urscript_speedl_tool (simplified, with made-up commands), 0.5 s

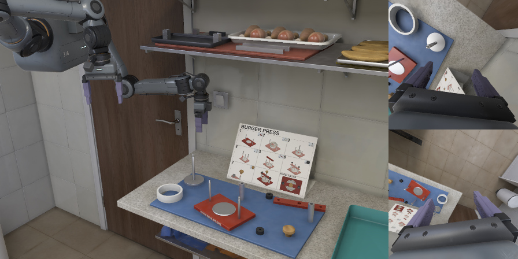R -310 406 1286, 0 100 0, -100 0 1, 94. L 15 694 1755, 0 100 0, 27 0 96, 94. Base. Camera 951, -1 38 93, 100 3 0

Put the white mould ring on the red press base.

right: speedl(in_tool([0.000, 0.000, 0.000, 0.00, 0.00, 0.00]), a=5)
right: rq_move(0)
left: speedl(in_tool([0.000, 0.000, 0.000, 0.00, 0.00, 0.00]), a=5)
left: rq_move(0)
set_base([0.116, -0.273, 0.574])
